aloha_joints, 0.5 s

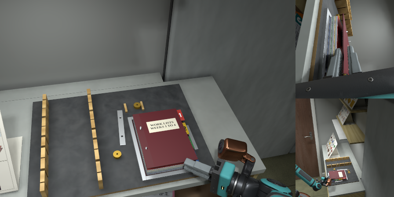R joints 66 -11 144 98 72 -48, 431 -312 863, 99 10 -12, 11 10 99, 13. Base. Camera 294 136 1572, 38 -59 -71, -81 -58 5
[1.149, -0.187, 2.510, 1.703, 1.258, -0.840, 0.12, 0.000, 0.000, 0.000]

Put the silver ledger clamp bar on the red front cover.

[1.163, -0.217, 2.489, 1.675, 1.262, -0.784, 0.24, 0.000, 0.000, 0.000]
